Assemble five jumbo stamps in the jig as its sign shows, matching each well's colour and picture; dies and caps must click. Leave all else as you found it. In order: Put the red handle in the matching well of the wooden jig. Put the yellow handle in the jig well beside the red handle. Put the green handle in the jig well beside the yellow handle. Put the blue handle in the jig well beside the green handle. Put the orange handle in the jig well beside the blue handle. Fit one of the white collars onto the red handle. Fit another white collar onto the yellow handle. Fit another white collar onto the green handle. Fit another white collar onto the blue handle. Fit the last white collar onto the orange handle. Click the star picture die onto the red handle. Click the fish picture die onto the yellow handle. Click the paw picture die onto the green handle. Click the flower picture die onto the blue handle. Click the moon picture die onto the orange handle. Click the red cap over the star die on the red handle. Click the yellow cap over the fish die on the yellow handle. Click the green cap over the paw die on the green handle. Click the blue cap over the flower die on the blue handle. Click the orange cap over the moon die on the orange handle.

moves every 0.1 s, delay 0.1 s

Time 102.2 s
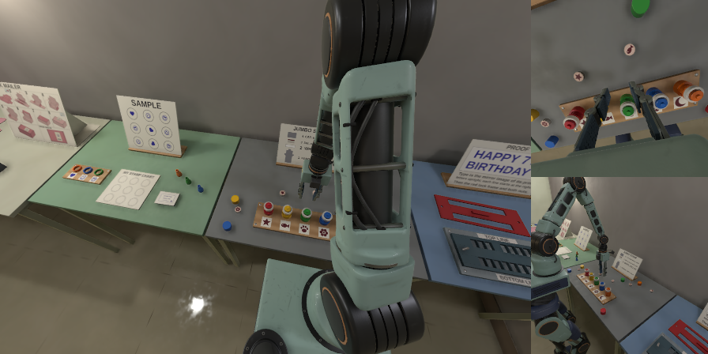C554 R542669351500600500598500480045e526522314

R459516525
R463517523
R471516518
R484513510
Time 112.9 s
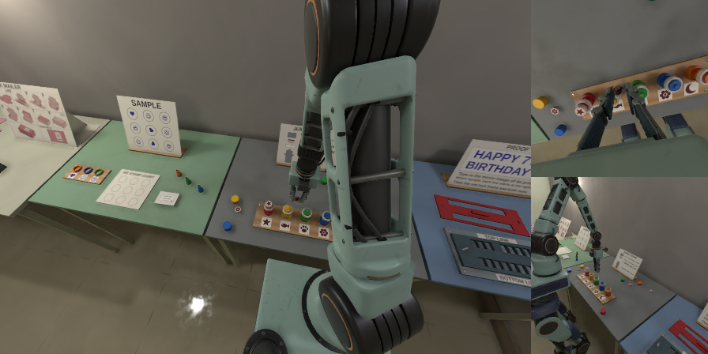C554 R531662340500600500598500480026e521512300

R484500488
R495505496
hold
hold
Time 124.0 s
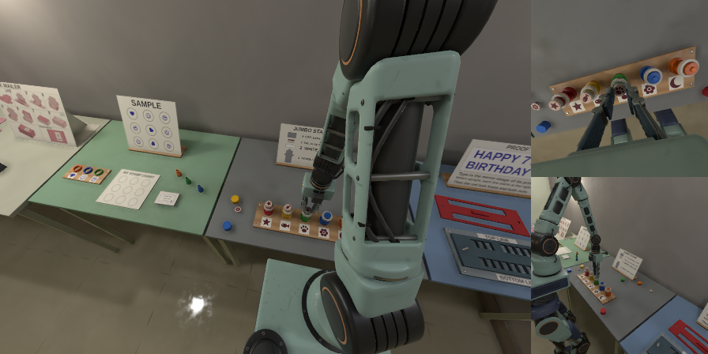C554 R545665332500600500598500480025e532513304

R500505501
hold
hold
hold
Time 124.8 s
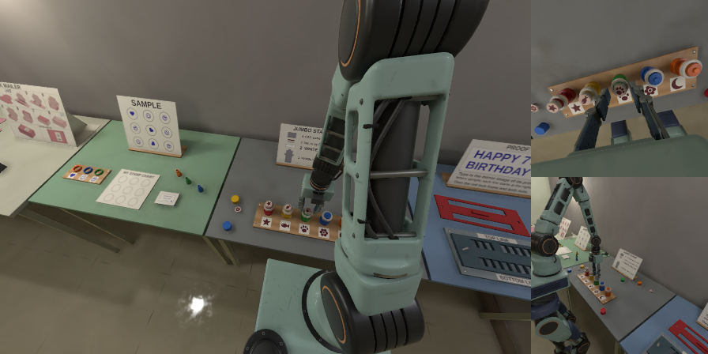C554 R545665332500600500598500480044e532513303

R481480502
R464483505
R454488506
R452495506e469501488
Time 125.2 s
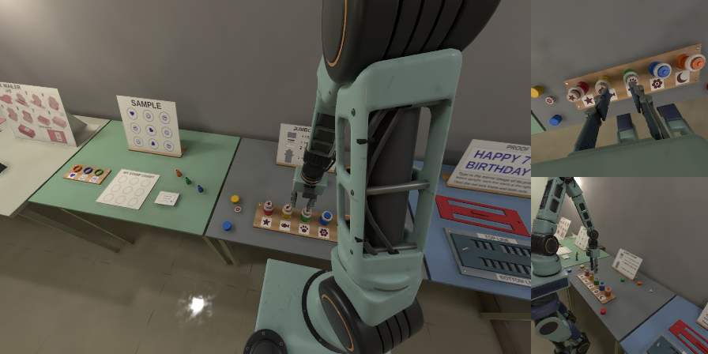C554 R532658334500600500598500480044e523509295

R451499507e469504492
R450501507e472506494
R451502506e474507496
R452504506e474509497
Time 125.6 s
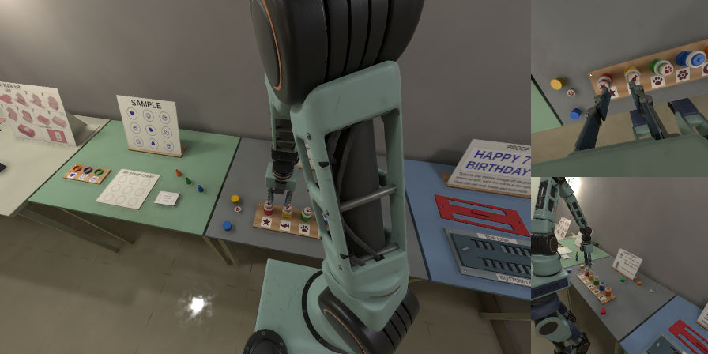C554 R511657337501600500598499480044e509512292

R451507507
R452510506
R453513506
R454516506
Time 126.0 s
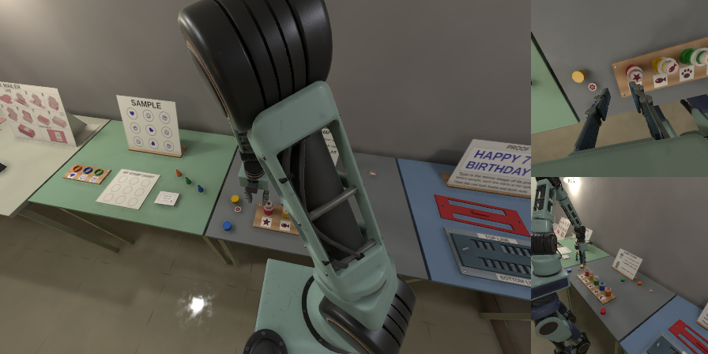C554 R490662340501600500598499480044e497518292

R458522506
R462527505
R473531504501500501500
R484531502
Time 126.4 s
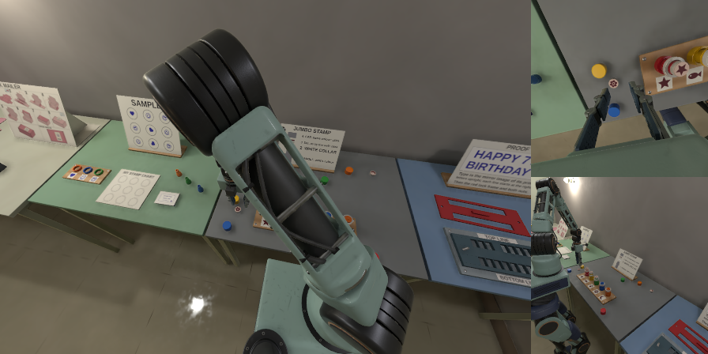C554 R474673342501600500598499480044e486529296

R494522501
R499512501
R501504500
hold
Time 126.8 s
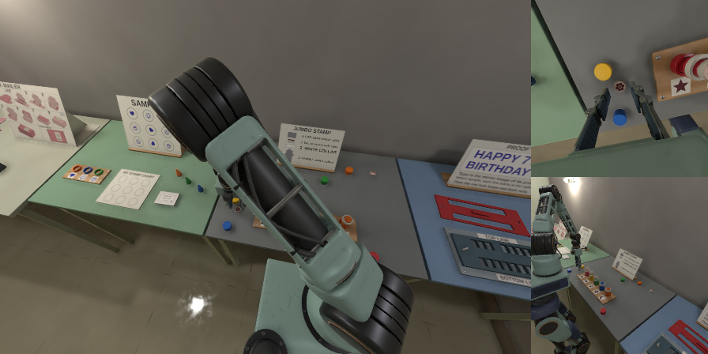C554 R472680342500600500598500480044e484534299

hold
hold
hold
R500507500
R500513501
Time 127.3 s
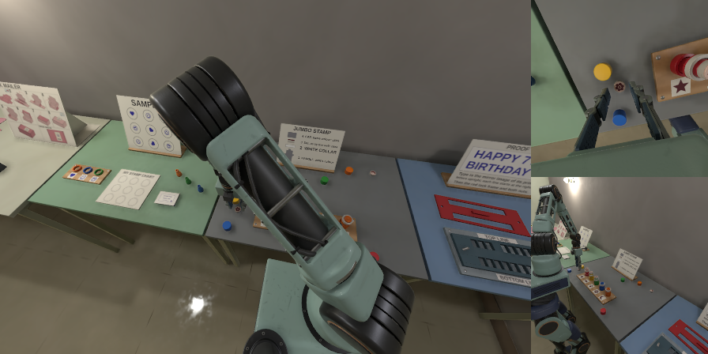C554 R472681342500600500598500480044e484534300

R501512501
R500507500500500500460
R500504500500500500460
R500502500500500500460
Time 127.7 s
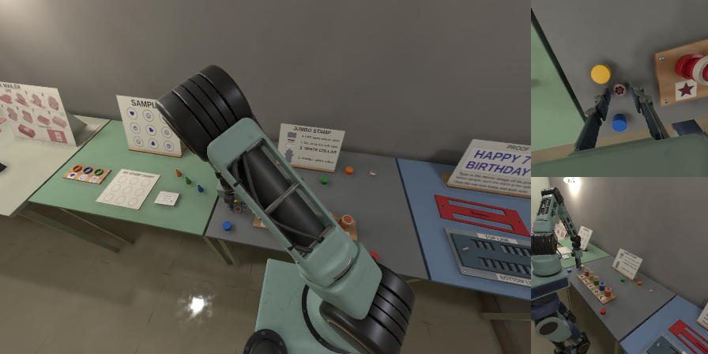C554 R472684342500600500598500480035e483537302

R500501500500500500465
R500500500
hold
hold
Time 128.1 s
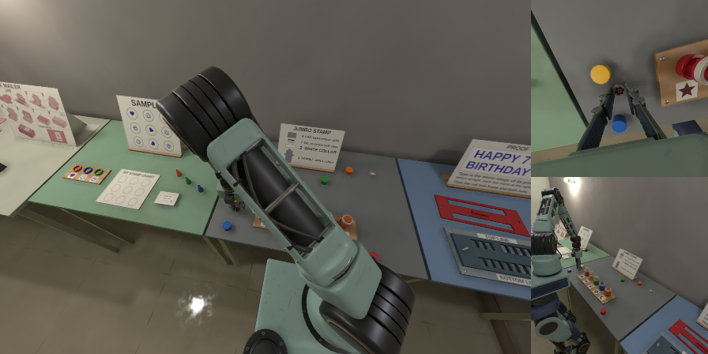C554 R472685342500600500598500480026e483537302

hold
hold
R500488500
R502475500
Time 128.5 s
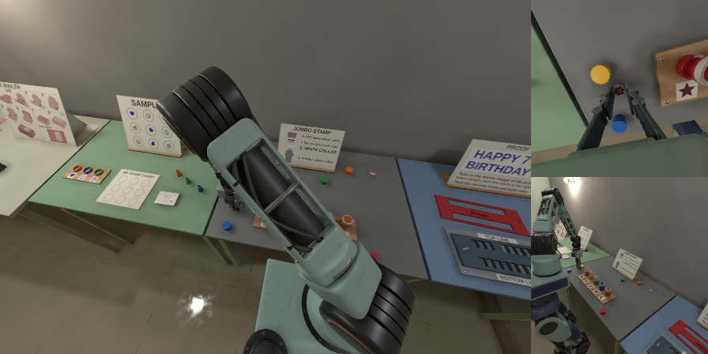C554 R472683342500600500598500480026e484536301

R510464498e511473482
R520458496e517468480
R532462496e525468485
R542471494e529472491
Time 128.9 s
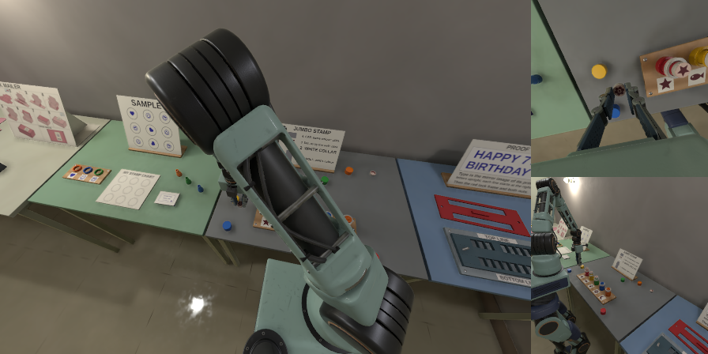C554 R481666341500600501598500480026e492523294

R549480493e530477495
R552485493e530480497
R552489493e529484500
R553492492e529487501
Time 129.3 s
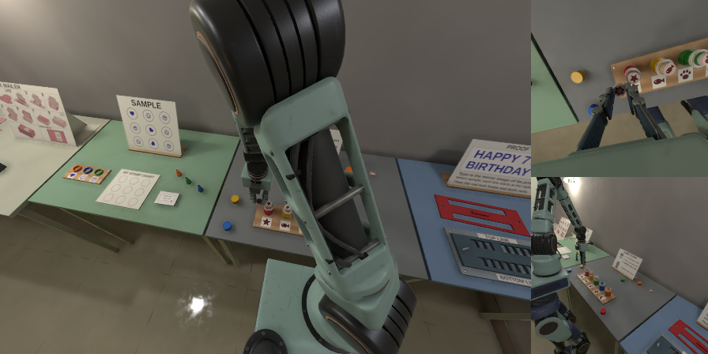C554 R502659338499600500598501480026e506513292

R554495492e529489502
R553497492e528492504
R553499493e527493505
R553500493e528495506
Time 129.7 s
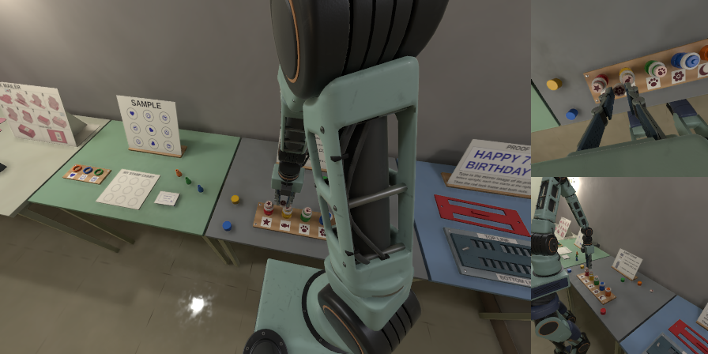C554 R526657334499600500598501480026e519509294

R553501493e528497506
R553502492e528499507
R554504492e530500508
R552505493e530502509
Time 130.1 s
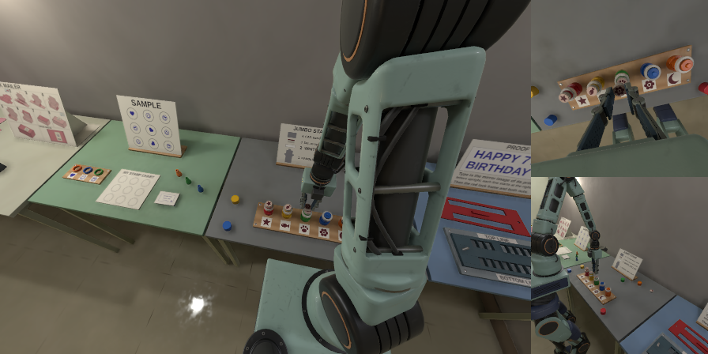C554 R549658331499600500598501480026e533508297

R546507493e527504510
R538508494e524506510
R521508497e514506508
R506507500
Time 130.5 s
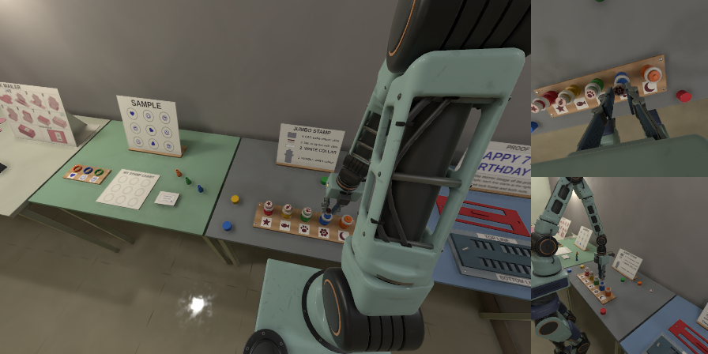C554 R564661328499600500598501480026e544510301

R500504500
hold
hold
hold
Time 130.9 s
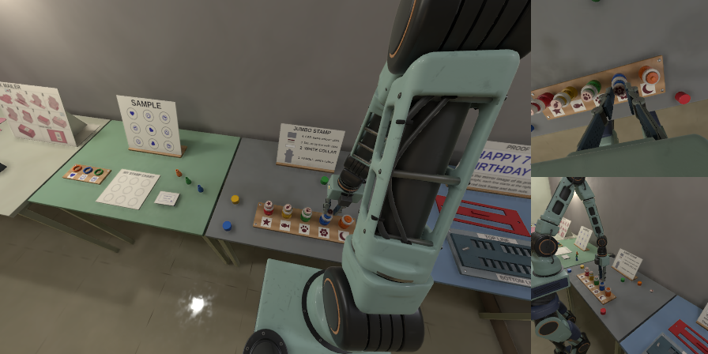C554 R565662328500600500598500480026e544511302

hold
R499505500
R499509500
R500510500
R500508500
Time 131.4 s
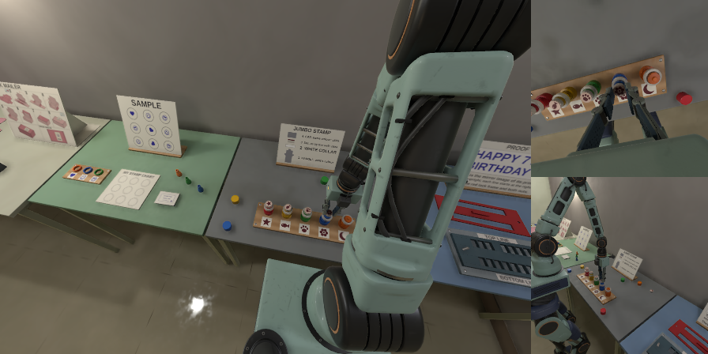C554 R565665328500600500598500481026e545513304

R500510500
R500512500
R500515500
R500516500
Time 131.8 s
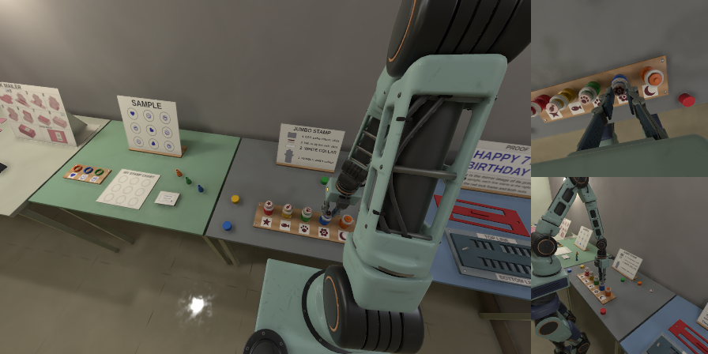C554 R565667329500600501598500480026e547514306

R500512500
R500506500
R500499500
R500494500
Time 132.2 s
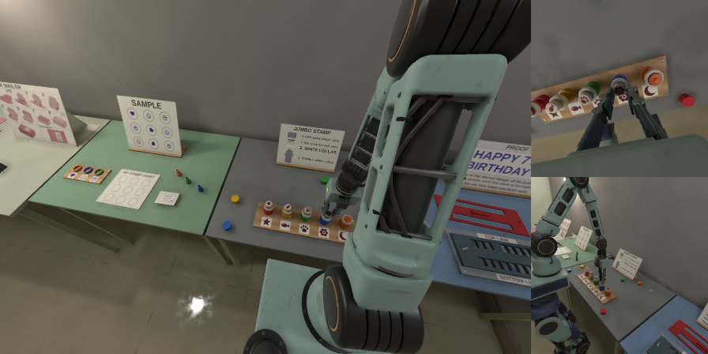C554 R565666328500600500598500480026e546513305

R500493500
hold
hold
hold
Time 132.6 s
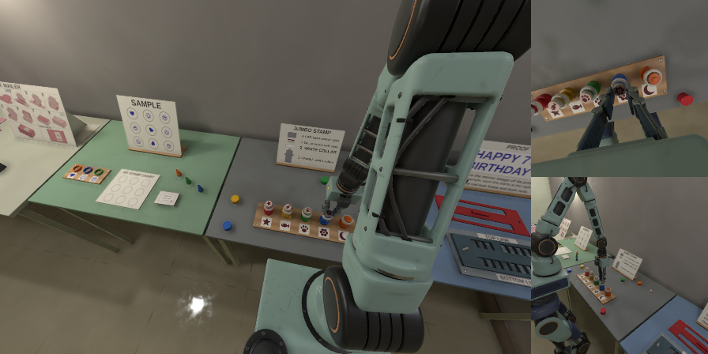C554 R565665328500600500598500480026e545512303

hold
R500503500500500500506
R500506499500500500518
R501505500
R501502500
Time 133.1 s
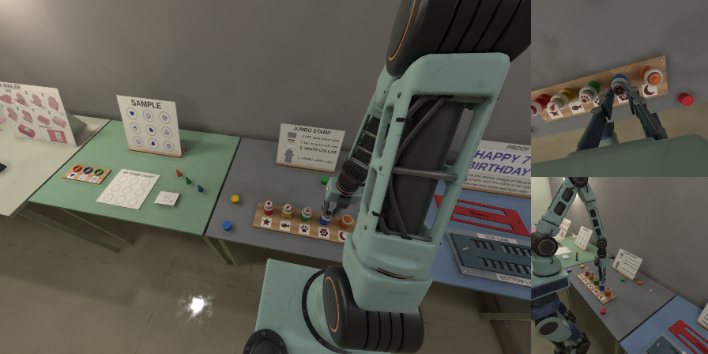C554 R564666328500600500598500480037e546513305

hold
hold
hold
R500491500
R502483502
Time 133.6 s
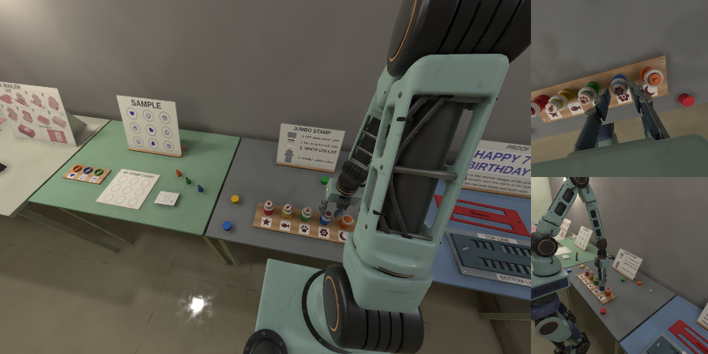C554 R565666328500600500598500480044e546513304

R516485513
R531492527
R539499534
R539504534
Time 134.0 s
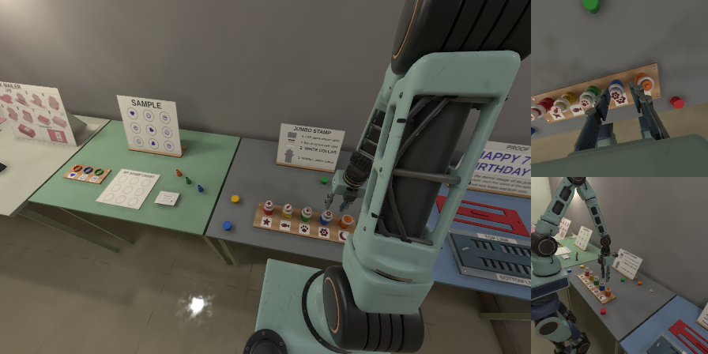C554 R573661336500600500598500480044e548514305

R539507533e515521524
R539507534
R539508534
R539509534
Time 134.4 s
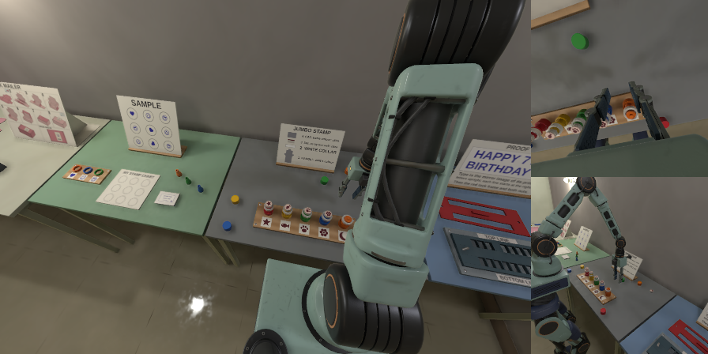C554 R591663350499600499598500480044e555524315

R538509534
R538509534
R538510533
R539511534
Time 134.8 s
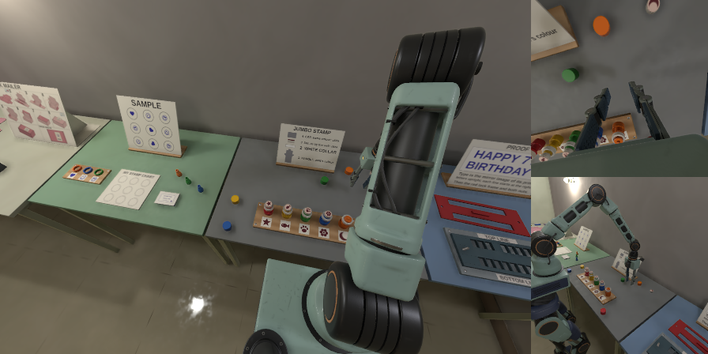C554 R608668365499600499598500480044e565537324

R539511534
R539511534
R539512534
R538512533
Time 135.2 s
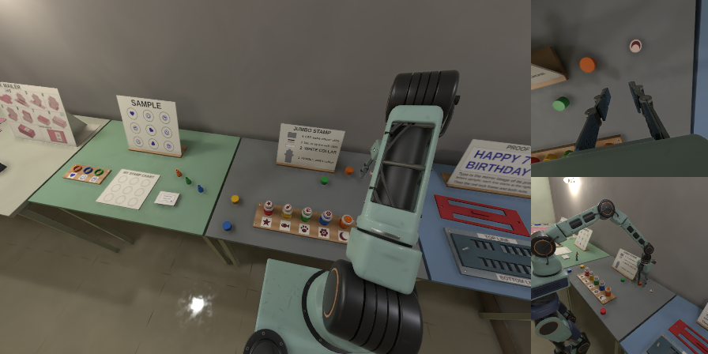C554 R625673379499600499598501480044e575555329

R534512530
R527512524
R515511514
R505509506
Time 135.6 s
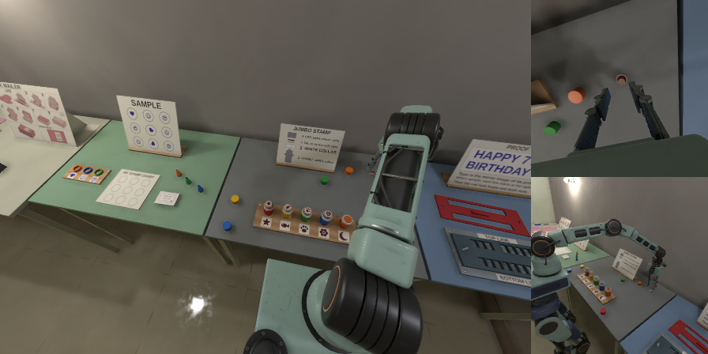C554 R638678390499600499598501480044e585576330

hold
hold
hold
hold
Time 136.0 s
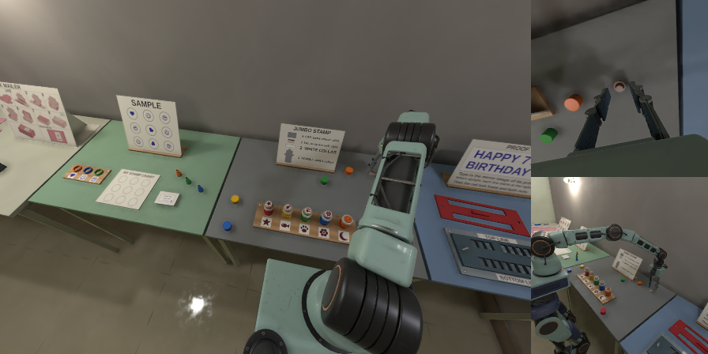C554 R638680391500600500598500480044e585576330

hold
R500507501
R501513502
R501513501
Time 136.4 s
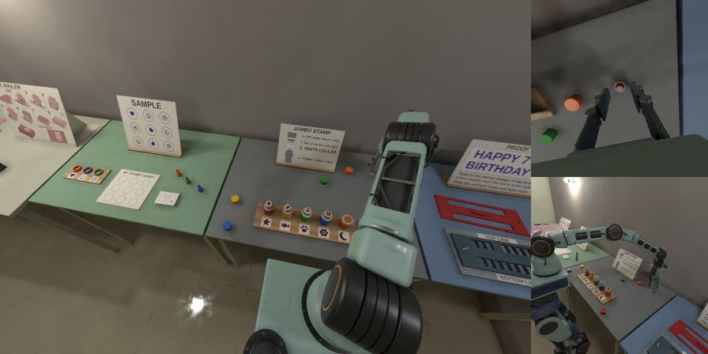C554 R638682391500600500598500480044e585579330

R500507501500500500460
R500504500500500500460
R500502500500500500460
R500501500500500500465
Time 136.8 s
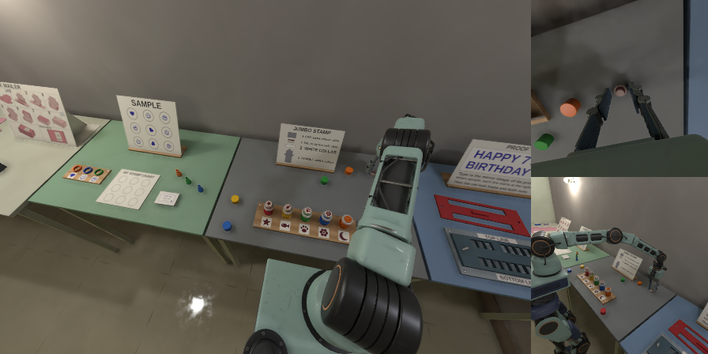C554 R639685392500600500598500481029e586581330

hold
hold
hold
hold
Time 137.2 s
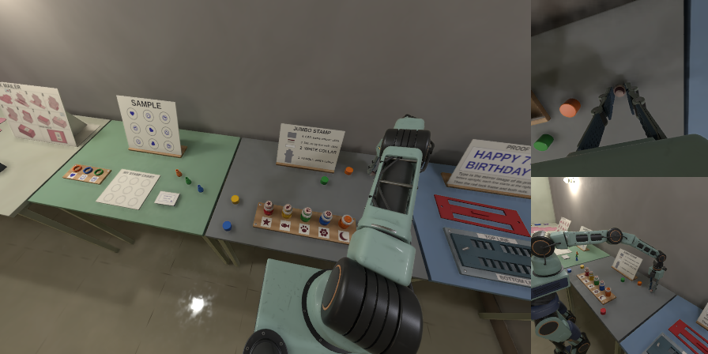C554 R638685392500600500598500481026e586581330

R500494500
R499486498
R491480488
R481479476e478446501
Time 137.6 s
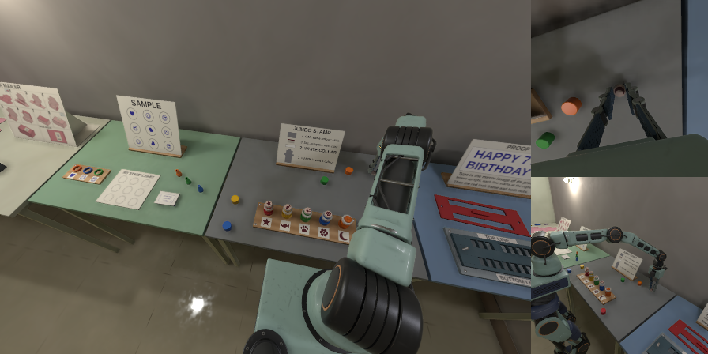C554 R638681391500600500598500480026e584573330

R474480468
R470483462
R468486458
R467487458
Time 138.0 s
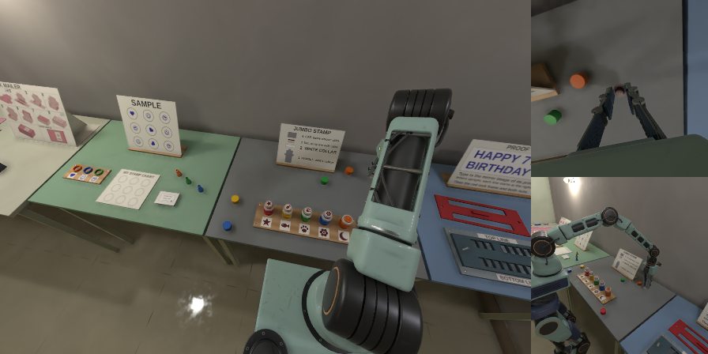C554 R626673377500600501598500481026e573548327

R467488458
R467489458
R467489458
R467490459
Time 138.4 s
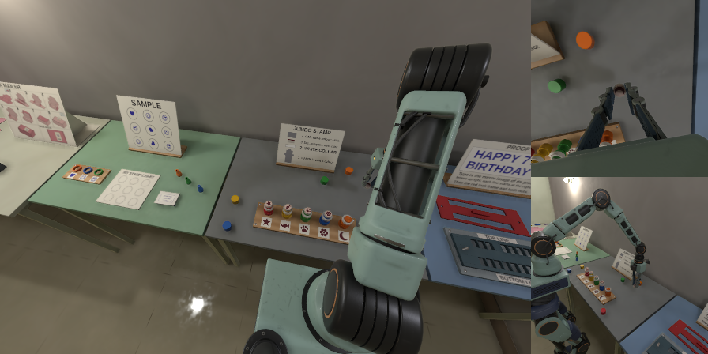C554 R612667358500600501598500481026e565530318

R467491459e483472480
R468491458e483474479
R468491458e485475477
R468492458e487477476
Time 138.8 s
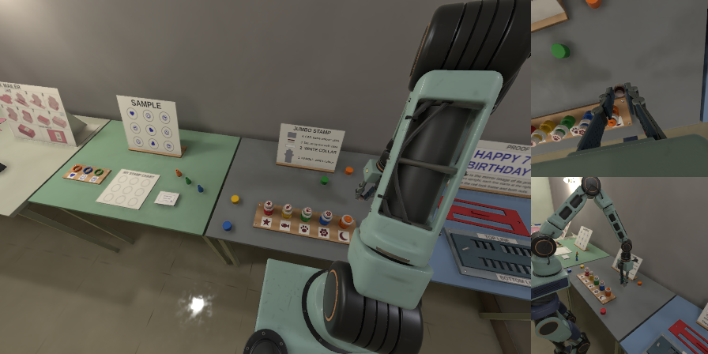C554 R597663340500600501598500480026e559518308

R470495462e489481479
R474498467e492486483
R482501478e496493490
R492505490e500499499
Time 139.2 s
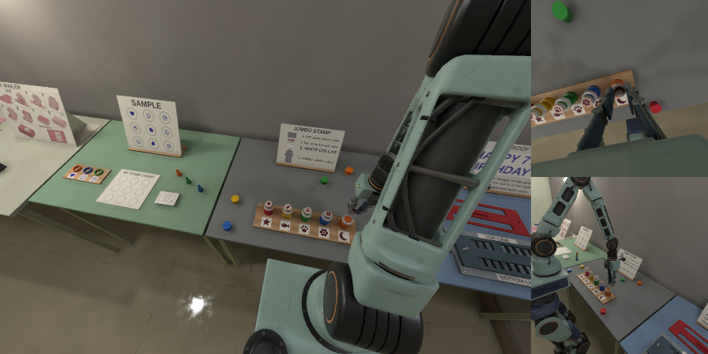C554 R585661325500600500598500480026e555512300

R499505499
hold
hold
R500500500
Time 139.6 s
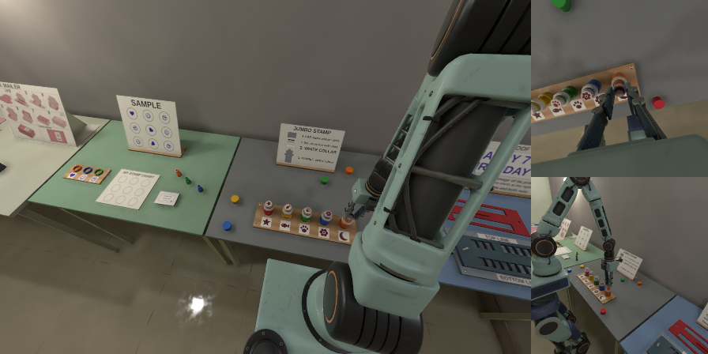C554 R584662324500600500598500480026e555512301

hold
hold
R500504500
R500508500
R500509501
